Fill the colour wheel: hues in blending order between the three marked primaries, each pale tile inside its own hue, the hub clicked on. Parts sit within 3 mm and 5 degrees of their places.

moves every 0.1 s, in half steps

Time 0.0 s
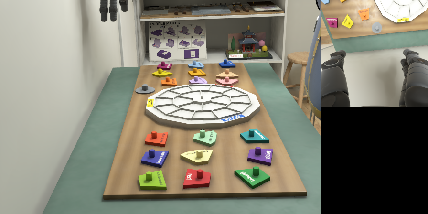C522 R464564613500600500481500402152t500408677i515590678m485590678e557463675

R502498497
B499502499
B495509497
R502496497 B491518494
B486527490
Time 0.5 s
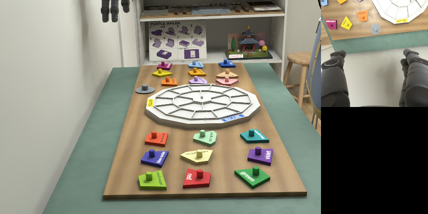C522 R465564612501600499480500402152t500408677i515590678m485590678e559463672

B482536488
B478544485
B475550483
B472555481
B471559480
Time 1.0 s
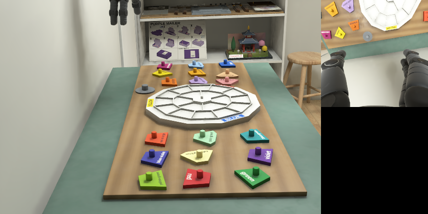C522 R476564594500600500474500404152t500408677i515590678m485590678e571463651

B470562479
B469563478
B469562479
B470559480
B472556481
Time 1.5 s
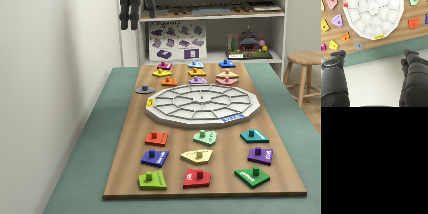C522 R486564575500600500467500406152t500408677i515590678m485590678e587463623

B475551482
B478545485
B481537487
B485529490
B489521493
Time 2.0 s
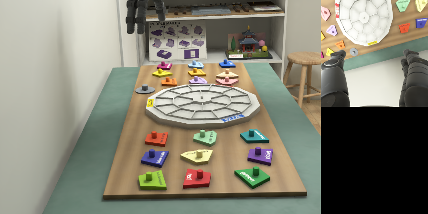C522 R493564560500600500462500408152t500408677i515590678m485590678e596463603

B494512496
hold
hold
hold
hold
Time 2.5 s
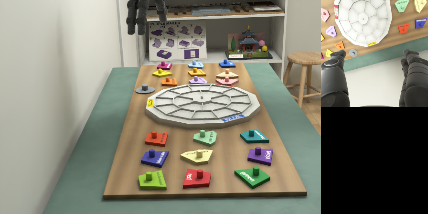C522 R493564559500600499461500408152t500408677i515590678m485590678e597463600

hold
hold
hold
hold
R501500506t500508500i500492500m500492500
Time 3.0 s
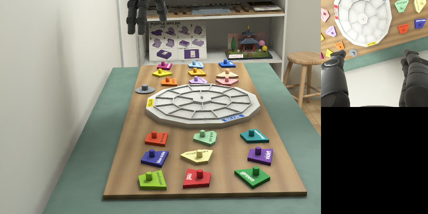C522 R493564559500600500461500408152t500408677i515590678m485590678e597463600

R503506517t500512500i500488500m500488500
R502518546t500511500i500489500m500489500
R502532573t500509499i500490499m500490499
R502550597500498500500t500507500i500489500m500489500e509530553
R503560613t500506500i500489500m500489500e510534559
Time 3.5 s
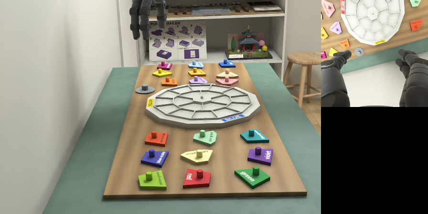C522 R493573577501600499462500407124t500425677i515571678m485571678e599467609

R502566617t500506500i500488500m500488500e508540560
R503566616t500507500i500489500m500489500e508542557
R503568616t500507500i500489500m500489500
R502566617503498502500t500508500i500488500m500488500e503566568
R502568617t500508500i500488500m500488500e501572570
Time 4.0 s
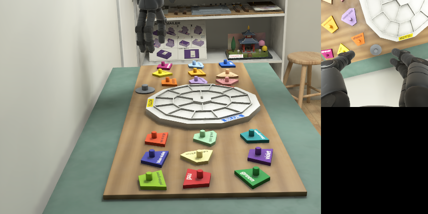C522 R494592609500600499463500407097t500435677i515554678m485554678e601479625

R504570618t500509500i500488500m500488500e502562556
R502568617502500501500t500509500i500488500m500488500e499560549
R503566616t500509500i500488500m500488500e499572553
R502562610502498501500t500509500i500488500m500488500e497568545
R502556603t500510500i500488500m500488500
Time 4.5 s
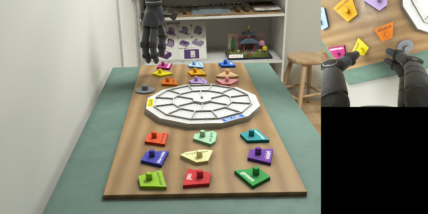C522 R494609638500600499464499407069t500447677i515539678m485539678e602495639

R502540580t500511500i500487500m500487500
R503528561t500512500i500488500m500488500e494550525
R501514533t500512500i500494500m500494500e495542521
R501506516t500513500i500496500m500496500
R500502503t500513500
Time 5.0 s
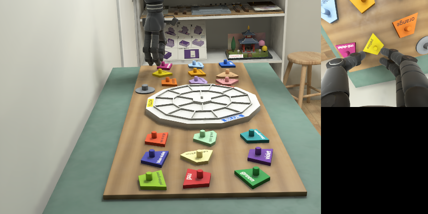C522 R494617653500600500464500407036t500466677i515525678m485525678e602504644

Rt500502499i500497499m500497499
Rt500505498i500495498m500495498
Rt500503499i500499499m500499499
Rt500509498i500496499m500496499
Rt500512497i500494498m500494498
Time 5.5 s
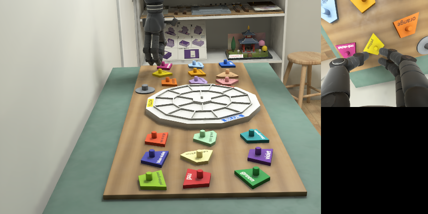C522 R494617653500600500464500407025t500473676i515521677m485521677e602504644

Rt500512497i500492498m500492498
Rt500498502i500504502m500504502
R501496496
R502494494
hold
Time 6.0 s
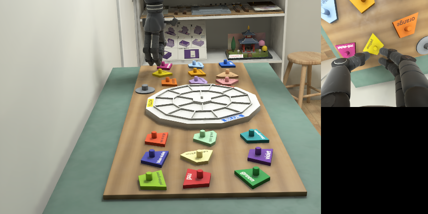C522 R494617652500600500464500407024t500476676i515523678m485523678e602504644

hold
R502496497t500499500i500501500m500501500
hold
R502498497t500505500i500494500m500494500
R502508497t500505500
R504518495t500505500
R504528495t500505500i500494499m500494499
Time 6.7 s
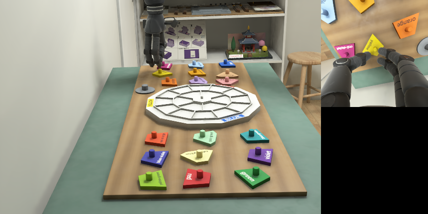C522 R494618652500600500464500407017t500479677i515519679m485519679e602505645

R502532497t500505500i500494499m500494499
R502526497t500505500i500494500m500494500
R502516497t500505500i500495500m500495500
Rt500500499i500501500m500496500
Rt500499500m500495500
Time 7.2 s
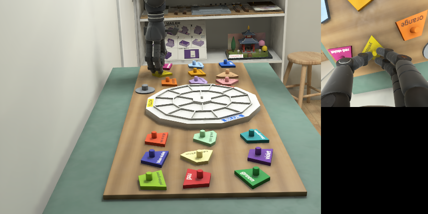C522 R495625652500600500464500407006t500484677i515514679m485511678e602508646

Rt500504498i500495498m500498499
Rt500510497i500491498m500495498
Rt500514495i500488496m500493496
Rt500514495i500488496
Ri500487495m500495498
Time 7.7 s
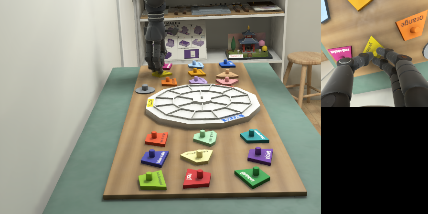C522 R495625652500600500464500407000t500487676i515514678m485504675e602508646

hold
Ri500486495
R501496498
R501494498
R502492497
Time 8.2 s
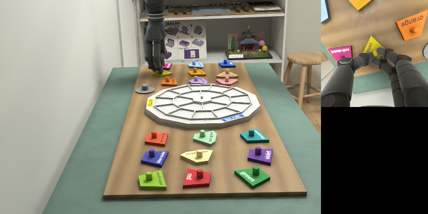C522 R495625652500600500464500407000t500488676i515514679m485502675e602508646

R501480496
R501464496
R501440491500494500500e497472483
R502426480500486500500
R505436452503466500500
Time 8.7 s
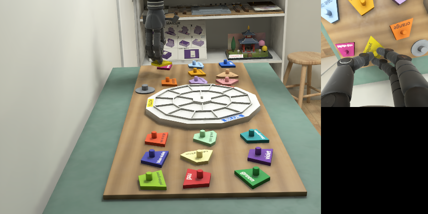C522 R495612649499600500471500404000t500488676i515514679m485502675e604502644

R508464424501446498500
R508486403501430498500
R508494393500422500500e490468473
R511496385498418499500e488486482
R513496386498418499500e485498487
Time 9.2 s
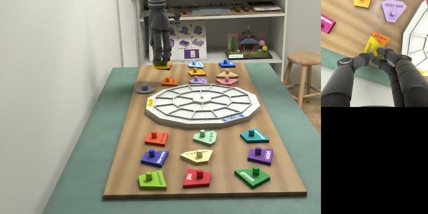C522 R497610622500600501538501407000t500488676i515514679m485502675e603492638

R512500388498416499500t500510495i500485493e482490477
R510496387500416500500
R510496387500418500500e475498477
R510498387498420499500e472506480
R511500389498420499500
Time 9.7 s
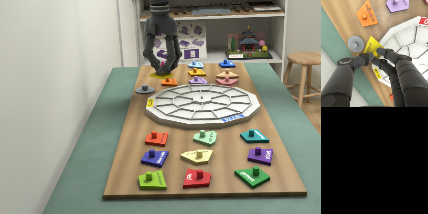C522 R500610593500600501592500460000t500487676i515514678m485502675e599489632

R510498387498418499500
R510496387498418499500
R510498394500424500500
R510502411500436500500e476482455
R507508431498452499500e479490465
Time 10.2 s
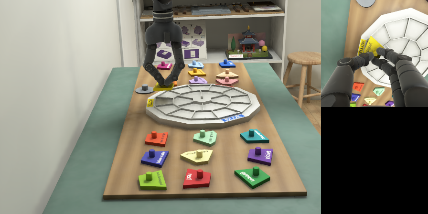C522 R502610568500600501598500522000t500487676i515514678m485502675e591483619

R504508461498470499500
R502506480497486500500
R503502492499496502500
R502500497
R501498498500500500500
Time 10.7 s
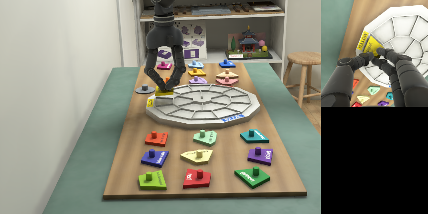C522 R503612563500600500593500536000t500487676i515514678m485502675e590482616

R500498497
hold
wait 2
R501498498
R500504500
R497512500
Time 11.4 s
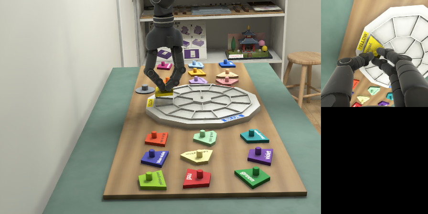C522 R502613563500600500593500536000t500487676i515514678m485502675e589483616

R497518500500498500500
R498516499
R501510498
R501506498
hold
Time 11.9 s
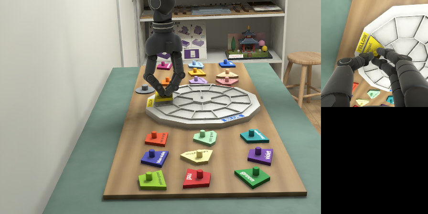C522 R502617563500600500593500537000t500487676i515514678m485502675e588485617

hold
hold
R502502497
R502506497500502500500
R500512497
R500514497
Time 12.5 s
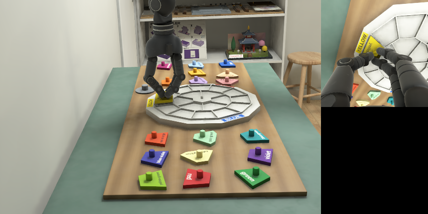C522 R502619563500600500593500536000t500487676i515514678m485502675e587486617

R501512498
R501508498
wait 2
Rt500505498i500493497
R501500498t500500501i500499500m500500501
Rt500498500i500501500m500502500
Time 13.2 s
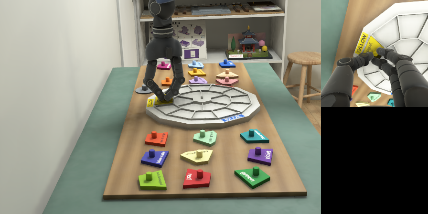C522 R502621563500600500593500536000t500487676i515514678m485502675e586488617

R501498498t500497500i500503500m500503500
R502496497t500496500i500504500m500505500
R502492497t500491500i500508500m500514501
R501484498t500489500i500510500m500517502
R501474498t500493500i500506500m500515502
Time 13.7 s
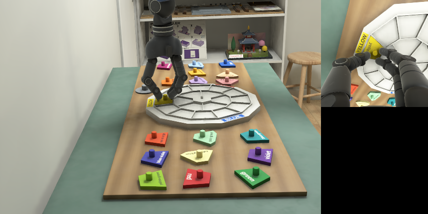C522 R502619563500600500593500536021t500476676i515523678m485516676e587487617

R501464496m500510502
R501462491e507480487
R499474470
R496488443500498500500
R493498411501496498500
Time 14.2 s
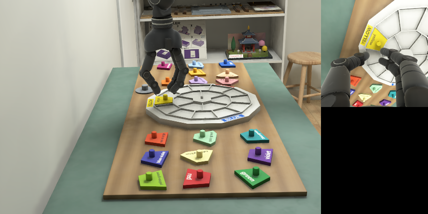C522 R501613555500600500593500537026t500475676i515524678m485523678e587483613

R490498387501496498500
R490498370500496500500e449504424
R491498368499496502500
R490498370499494502500
R490500370500494500500
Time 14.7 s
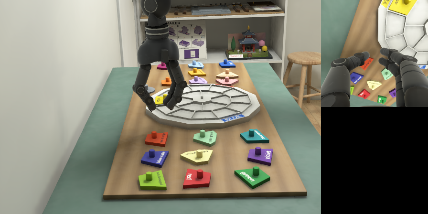C522 R498613522500600500591500541026t500475676i515524678m485523678e575483594

R490500367500496500500e453510407
R490498367499496502500e459510406
R491498365499496502500e461512403
R491498368500496500500
R490498370500496500500
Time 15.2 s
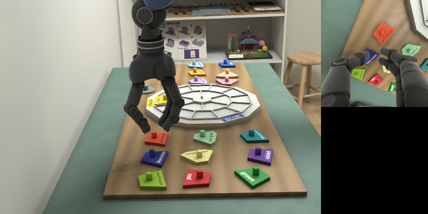C522 R495613487501600501590499544026t500475676i515524678m485523678e564485567

R490500367499494502500
R490502370499494502500
R492506378499496502500
R492516401
R497524426499498502500
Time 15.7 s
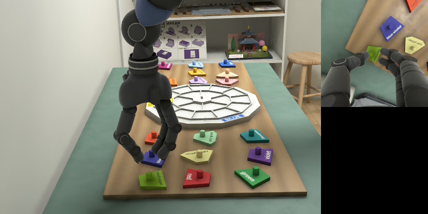C522 R493615458500600501588499547026t500475676i515524678m485523678e558492540

R499520457
R501510478e489524487
R502504494e488524506
Re487524511
R502500501
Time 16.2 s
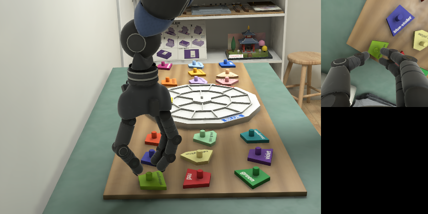C522 R492619452500600500588500548026t500475676i515524678m485523678e555497536

hold
hold
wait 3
R502498504
hold
hold
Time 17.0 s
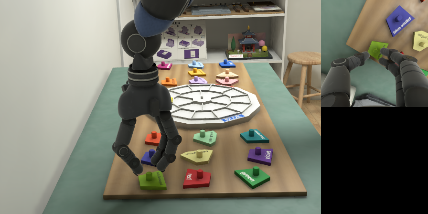C522 R492619452500600500588500548026t500475676i515524678m485523678e555498537

hold
R503506500t500504500i500495500m500496500
R503514500
R503520500t500504500i500495500
R503522500498498499500t500504500i500495500m500496500
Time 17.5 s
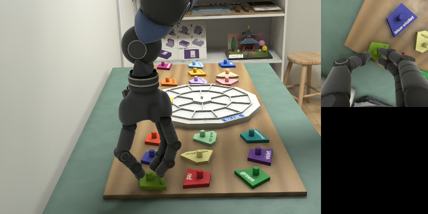C522 R492623452500600500588500548018t500479676i515520678m485519678e554499537

R504520501t500504500i500495500m500496500
R503512502500500500500t500504500i500495500
R503504500t500504500i500495500m500496500
Rt500504500i500495500m500496500
Rt500504500i500499500
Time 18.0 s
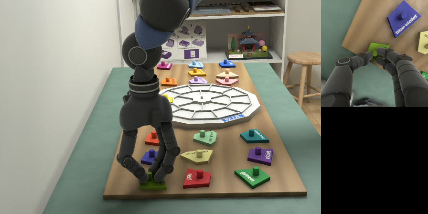C522 R492625452500600500588500548008t500484676i515514678m485514678e553501537

Rt500499500m500496500
Rt500499500m500496500
Rm500496500
Rm500496500
Rt500501500i500498500m500499500
Rt500506498i500494498m500497498
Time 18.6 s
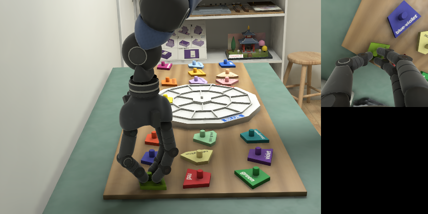C522 R492625452500600500588500548005t500484676i515515678m485508678e553501537

R503498500t500511495i500490496m500494496
Rt500512495i500489496m500493497
R500494500t500511495i500489496m500494498
R500482500
R502468501t500510496i500488496
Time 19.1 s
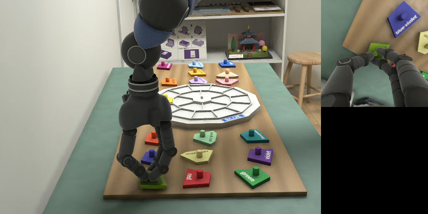C522 R492625452501600500588499548000t500487675i515514678m485502675e554501537

R504444505500504500500
R505430514500512500500
R506440536500532500500
R509466563500552500500
R508486585500568500500
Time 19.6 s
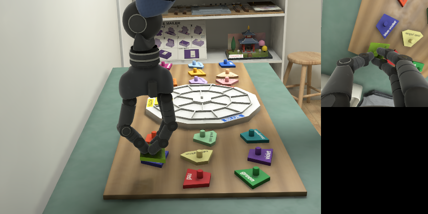C522 R493611458500600500594500533000t500488675i515514678m485502675e556495546

R511494594500576500500i500487495e500516596
R513498598501580498500e513496588
R513496598501582498500e519490583
R512496597501582498500e520492581
R512498597500582500500e523492578
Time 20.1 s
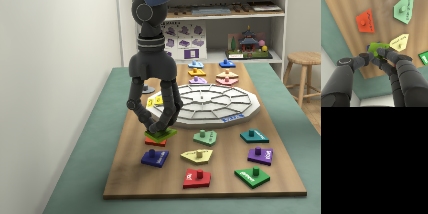C522 R496610486500600500590500456000t500488675i515514678m485502675e560495571

R510498599500582500500e523498581
R512498597501582498500e522508582
R513498598501582498500e529496573
R512498597501582498500e532496572
R512496593501580498500e528510574
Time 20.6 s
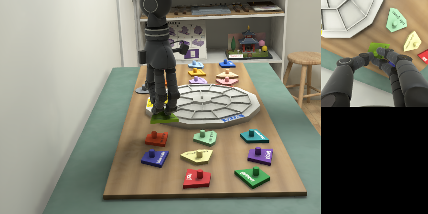C522 R499610512500600500535500406000t500488675i515514678m485502675e568493592

R512498597501582498500e534496566
R510498596500582500500e539492562
R510496596500582500500e537506568
R513498595501580498500e532522572
R512500590501576498500e534498552
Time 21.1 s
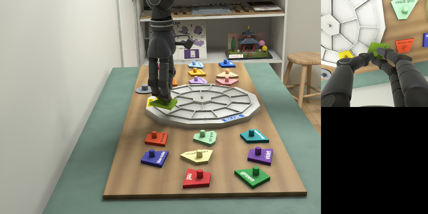C522 R502610539500600499461499408000t500488675i515514678m485502675e578494612

R508504575501566498500i500486494m500498499e532492538
R507506555502550501500e521506532
R505506533502532501500e510516524
R503504517500516500500
R502502504
